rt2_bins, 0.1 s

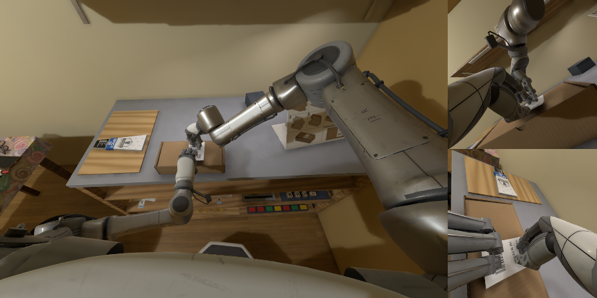R 576 177 911, -6 -4 -100, 62 78 -7, 11, tips 16 36 134, 25 64 135, 6 63 134, -11 65 131. L 494 170 926, 76 8 -64, -63 -10 -77, 16, tips 16 -34 134, 25 -66 135, 7 -66 135, -11 -67 131. Base. Head 5 53. Camera 128 8 1492, 60 5 -80, 9 -100 0

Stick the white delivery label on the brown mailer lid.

0 128 128 128 128 128 128 224 128 128 128 128 128 128 128 128 128 128 128 128 125 128 128 128 128 128 216 128 128 128 128 128 128 128 128 128 128 128 128 128 128 128 128 128
